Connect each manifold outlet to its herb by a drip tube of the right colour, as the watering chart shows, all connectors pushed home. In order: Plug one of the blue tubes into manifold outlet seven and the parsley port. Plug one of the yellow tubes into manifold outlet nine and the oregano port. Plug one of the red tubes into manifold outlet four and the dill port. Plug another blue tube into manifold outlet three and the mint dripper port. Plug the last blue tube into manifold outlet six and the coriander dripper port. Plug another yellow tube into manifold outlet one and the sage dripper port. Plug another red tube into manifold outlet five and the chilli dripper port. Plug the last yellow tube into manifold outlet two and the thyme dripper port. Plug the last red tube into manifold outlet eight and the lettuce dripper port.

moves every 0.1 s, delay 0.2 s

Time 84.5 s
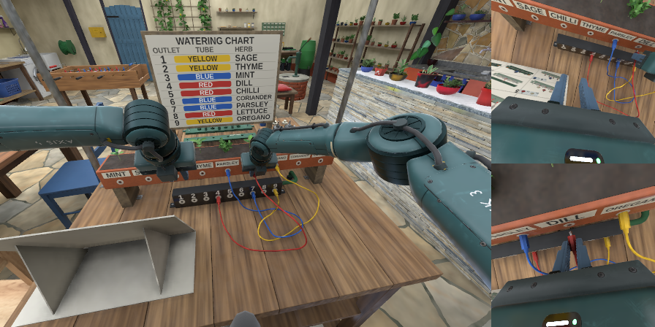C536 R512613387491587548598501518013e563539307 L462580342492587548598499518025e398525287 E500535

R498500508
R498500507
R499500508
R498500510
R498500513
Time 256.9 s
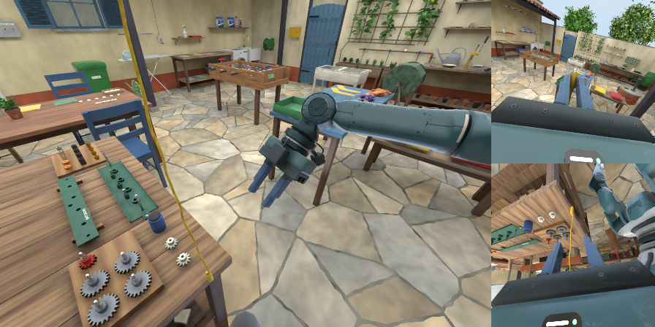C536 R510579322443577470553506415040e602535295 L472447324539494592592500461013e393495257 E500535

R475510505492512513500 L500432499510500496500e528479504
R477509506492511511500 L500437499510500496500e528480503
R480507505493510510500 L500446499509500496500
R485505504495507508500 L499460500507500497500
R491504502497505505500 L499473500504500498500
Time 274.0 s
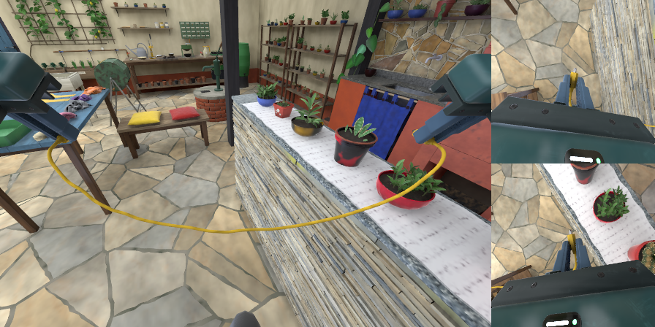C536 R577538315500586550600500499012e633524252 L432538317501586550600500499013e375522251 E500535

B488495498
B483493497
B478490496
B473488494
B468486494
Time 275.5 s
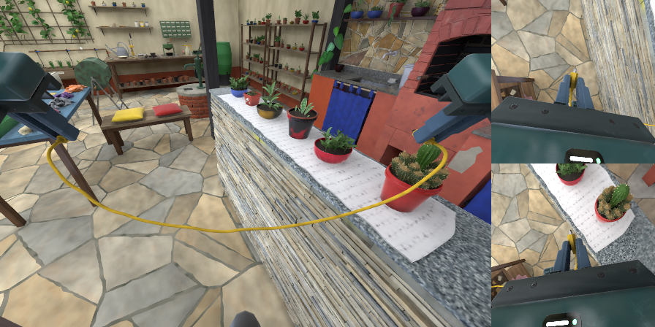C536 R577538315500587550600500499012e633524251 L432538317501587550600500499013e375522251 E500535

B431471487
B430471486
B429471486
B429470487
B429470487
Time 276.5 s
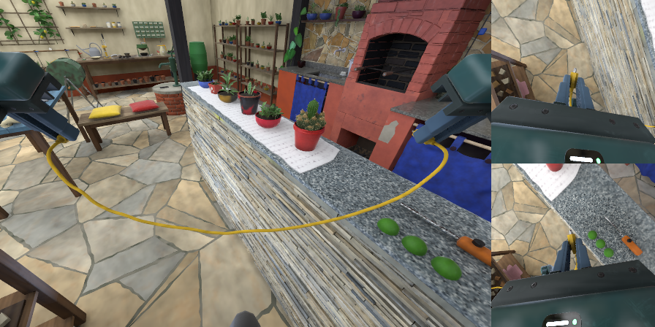C536 R577538315500587550600500499012e633524252 L432538317501586550600500499013e375522251 E500535

B437474488
B439475488
B442476489
B446477489
B449478490
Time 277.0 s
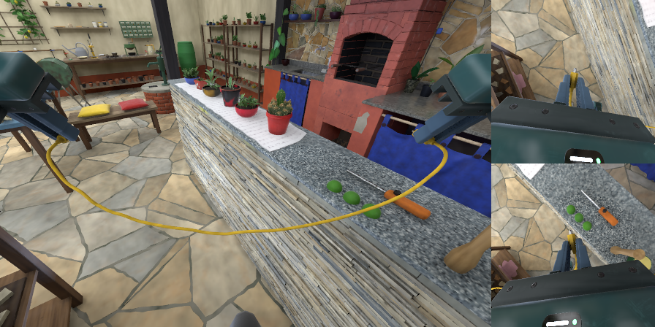C536 R577538315500587550600500499012e633524252 L432538317501586550600500499013e375522251 E500535

B453480491
B458482492
B462484493
B467486494
B471488495
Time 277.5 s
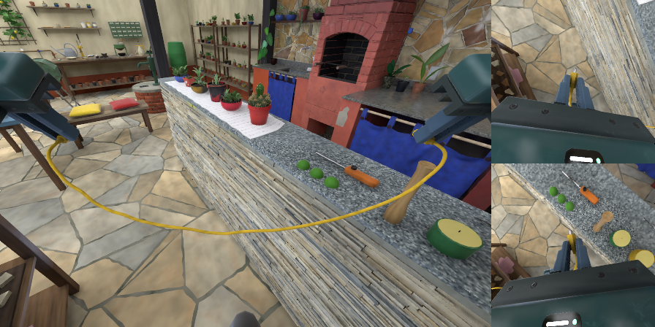C536 R577538315500586550600500499012e633524252 L431538317501586550600500499013e375522251 E500535

B477490495
B482492496
B487495498
B492497499
hold
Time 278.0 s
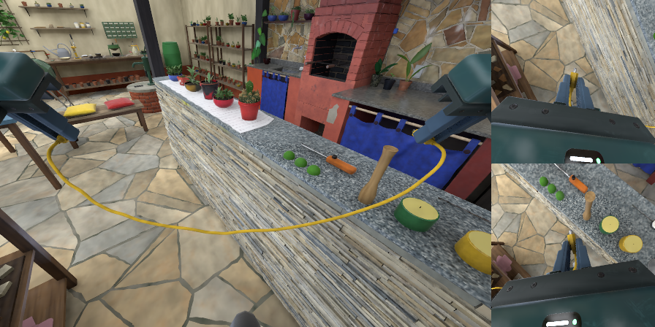C536 R577538315500586550600500499012e633524252 L432538317501586550600500499013e375522251 E500535

B497502501
B493505503
L499500499 B488508505
B483510506
B479514508
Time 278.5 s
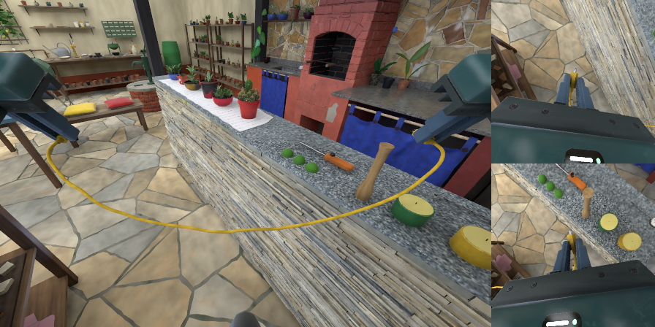C536 R577538315500587550600500499012e633524251 L431538317501587550600500499013e375522250 E500535

B474517510
B470519512
B466521514
B462524515
B459527516
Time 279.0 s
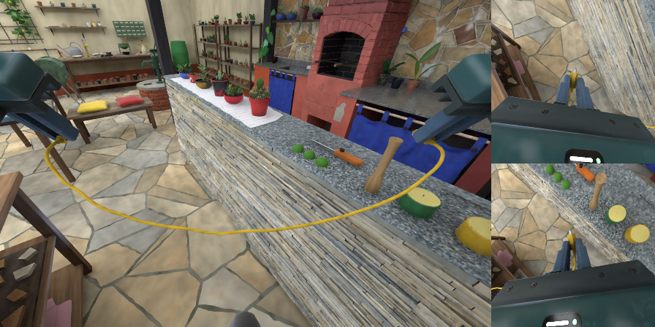C536 R577538315500587550600500499012e633524251 L431538317501587550600500499013e375522250 E500535

B455529518
B452531520
B449532521
B446534521
B444536522
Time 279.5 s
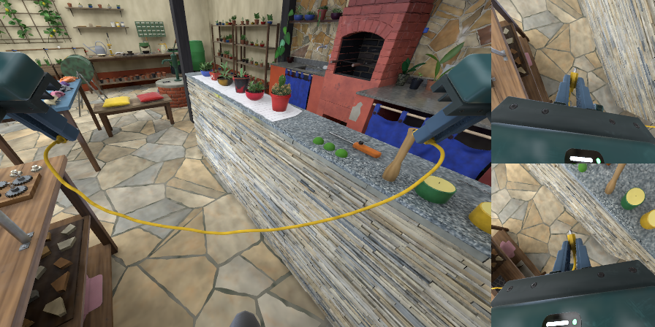C536 R577538315500587550600500499012e633524251 L431538317501587550600500499013e375522251 E500535

B442537523
B440538524
B438539524
B438539525
B437539525
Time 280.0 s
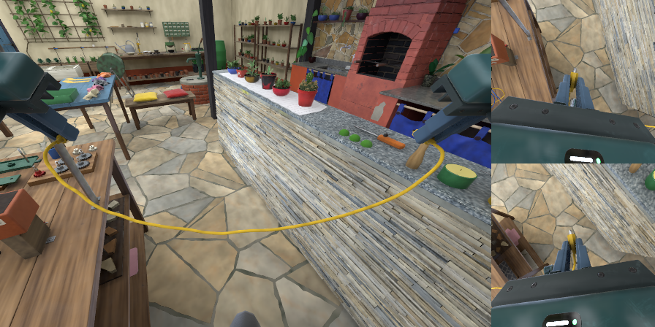C536 R577538315501587550600500499012e633524251 L431538317501587550600500499013e375522251 E500535

B437540525
B436540525
B437540525
B438539525
B439539524
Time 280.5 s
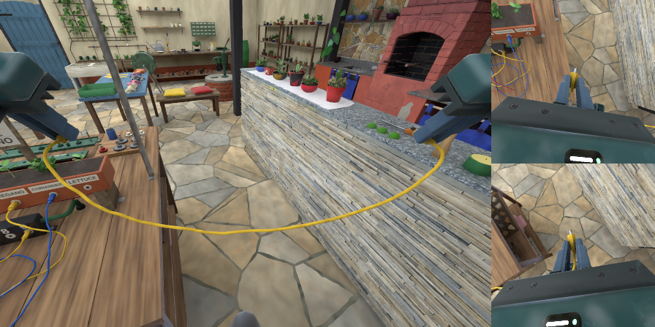C536 R577538315501587550600500499012e633524251 L431538317501587550600500499013e375522251 E500535

B440538524
B442537523
B444535523
B446534521
B449532520
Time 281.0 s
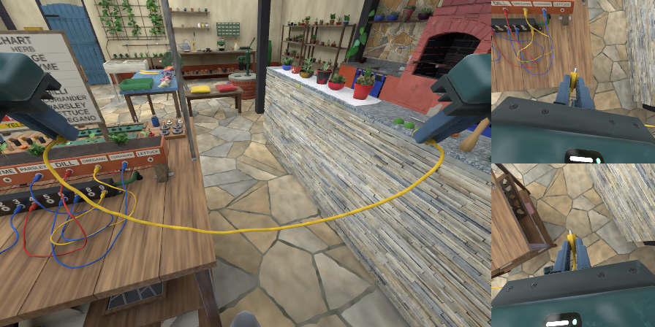C536 R577538315501587550600500499012e633524252 L431538317501586550600500499013e375522251 E500535

B452531519
B455529518
B458527517
B462524515
B467521513
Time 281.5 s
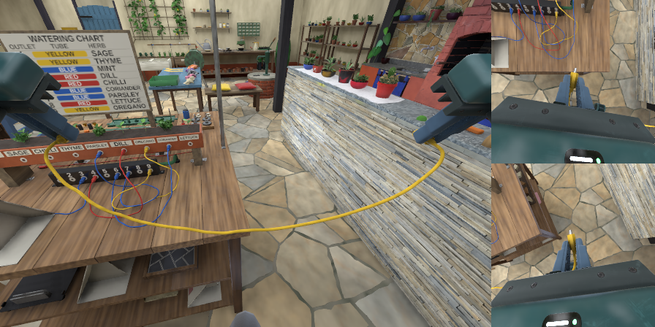C536 R577538315501587550600500499012e633524252 L431538317501586550600500499013e375522251 E500535

B471519512
B475517510
B479514509
B484511507
B488507505
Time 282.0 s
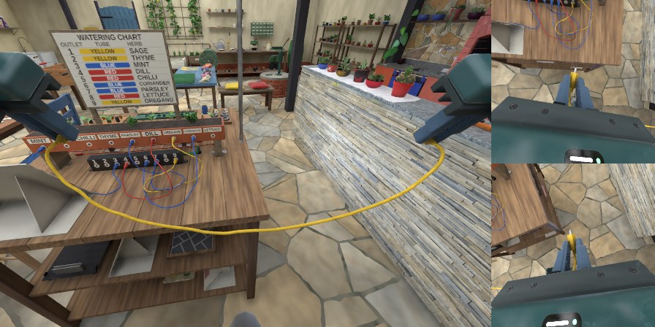C536 R577538315501587550600500499012e633524252 L431538317501586550600500499013e375522251 E500535

B493504502
hold
hold
hold
hold
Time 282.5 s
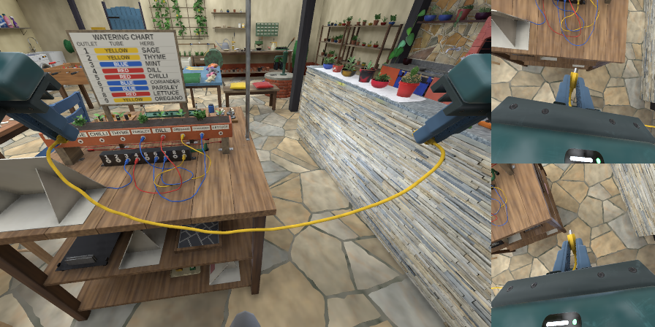C536 R577538315501587550600500499012e633524252 L431538317501586550600500499013e375522251 E500535

hold
hold
hold
B501501500
B502503500
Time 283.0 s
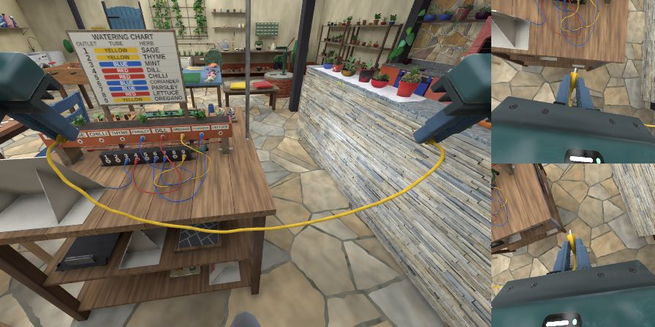C536 R577538315500587550600500499012e633524252 L431538317501586550600500499013e375522251 E500535

B504507501
B505510501
B507513501
B509516501
B511519502
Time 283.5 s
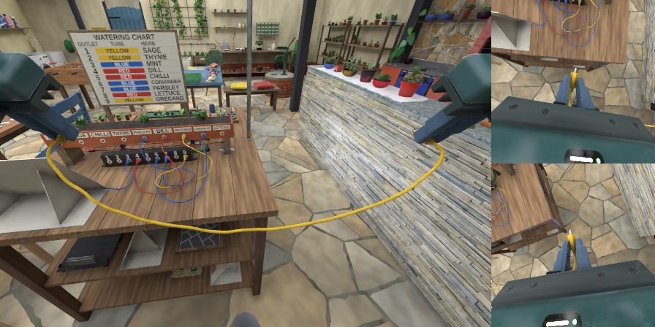C536 R577538315500587550600500499012e633524252 L431538317501586550600500499013e375522251 E500535

B512522502
B513525502
B514527502
B516529502
B517531503
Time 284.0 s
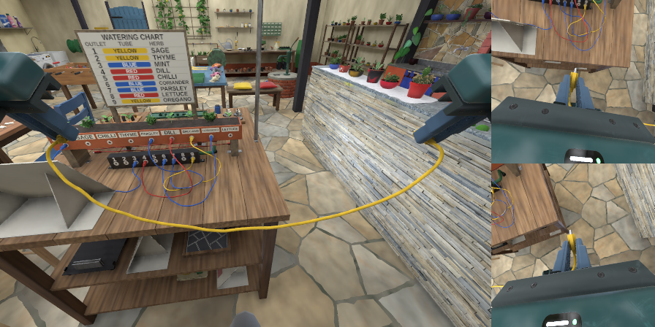C536 R577538315500587550600500499012e633524251 L431538317501586550600500499013e375522251 E500535

B518534503
B519536503
B520537503
B521538503
B521539503
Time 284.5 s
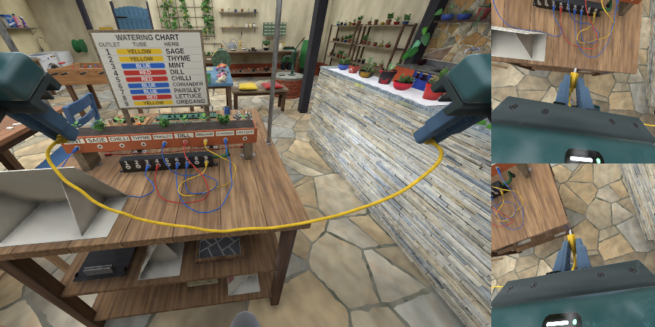C536 R577538315500587550600500499012e633524252 L431538317501586550600500499013e375522251 E500535

B521540503
B522541504
B522541504
B522541504
B522541503
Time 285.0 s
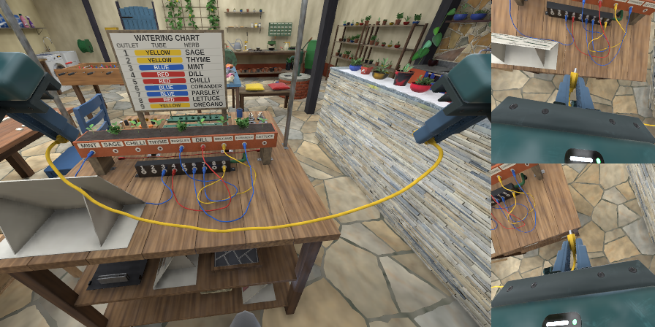C536 R577538315500587550600500499012e633524252 L431538317501586550600500499013e375522251 E500535

B522541503
B522541503
B522540503
B521538503
B520537503
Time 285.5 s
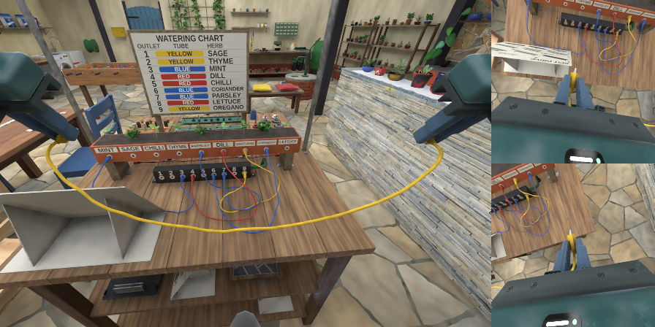C536 R577538315500587550600500499012e633524251 L431538317501587550600500499013e375522251 E500535

B519536503
B518534503
B517531503
B516529503
B515527502
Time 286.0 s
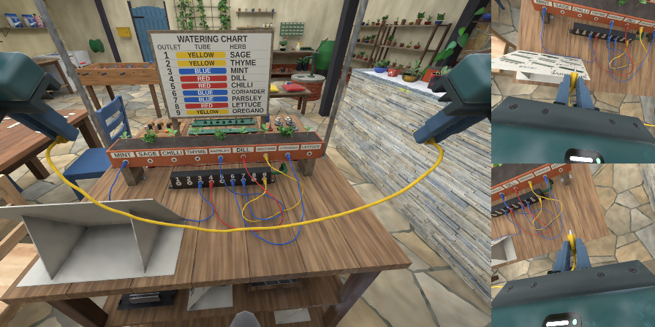C536 R577538315501587550600500499012e633524251 L432538317501587550600500499013e376522251 E500535

B513525502
B512523502
B511520502
B509517501
B507514501
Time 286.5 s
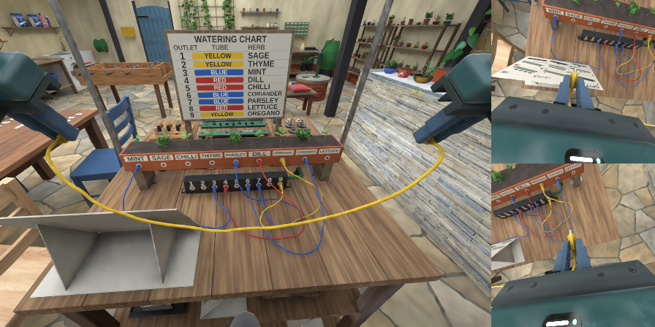C536 R577538315501587550600500499012e633524251 L431538317501587550600500499013e376522251 E500535

B506511501
B504507501
B502504500
hold
hold
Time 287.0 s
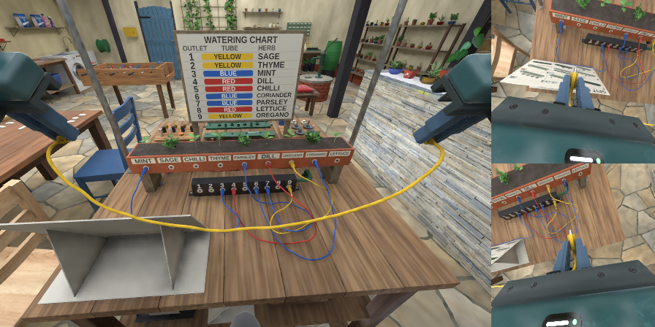C536 R577538315501587550600500499012e633524251 L432538317501587550600500499013e376522251 E500535

B501501501
B502502501
B502504500
B502504500
B502505500
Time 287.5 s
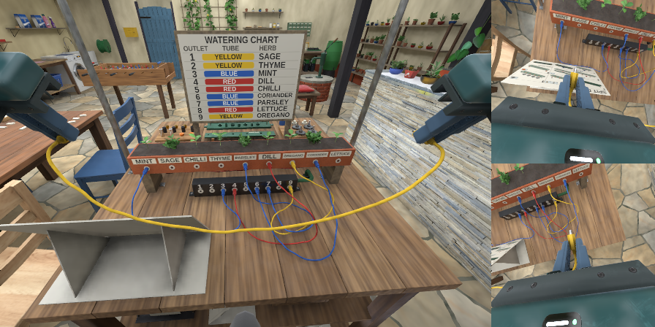C536 R577538315500587550600500499012e633524252 L431538317501586550600500499013e375522251 E500535

B503505501
B504507501
B504507501
B504508500
B504508500
